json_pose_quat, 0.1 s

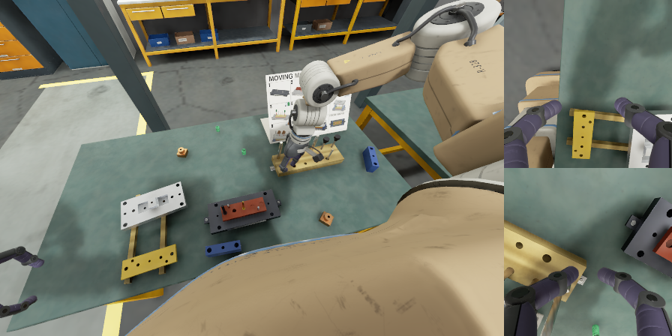R 344 -299 123, 1 1 -100, -28 96 1, 20, tips 0 -19 145, 0 18 146. L 287 419 172, 0 0 -100, 100 0 0, 59, tips 0 38 146, 0 -38 146. Base. Head -24 56. Camera 81 -28 632, 51 -23 -83, -41 -91 0
{"right": {"position": [0.344, -0.299, 0.123], "rotation": [0.008, -0.140, 0.990, 0.005], "gripper": 0.020, "thumb": [0.000, -0.019, 0.145], "index": [0.000, 0.018, 0.146]}, "left": {"position": [0.287, 0.419, 0.172], "rotation": [0.002, 0.707, 0.707, -0.001], "gripper": 0.059, "thumb": [0.000, 0.038, 0.146], "index": [0.000, -0.038, 0.146]}, "base": [0.000, 0.000, 0.000], "head": [-0.426, 0.976]}

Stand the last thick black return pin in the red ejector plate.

{"right": {"position": [0.351, -0.351, 0.119], "rotation": [0.006, -0.140, 0.990, 0.001]}, "left": {"rotation": [0.001, 0.707, 0.707, -0.001], "thumb": [0.000, 0.039, 0.146]}}
